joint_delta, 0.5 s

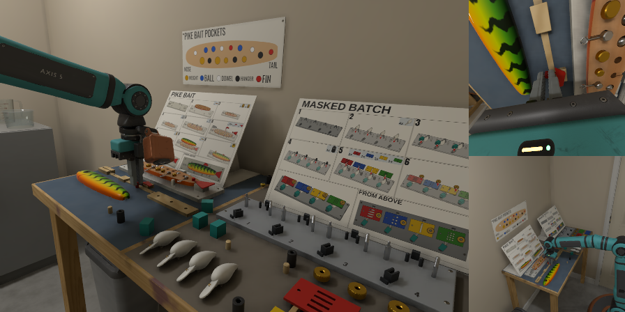R joints 46 4 103 0 73 90, 495 -450 27, 0 0 -100, 70 -72 0, 9. Base. Camera -267 -637 300, 96 -11 -26, -11 -99 3

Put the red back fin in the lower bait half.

R509560379502564495491 B500500500
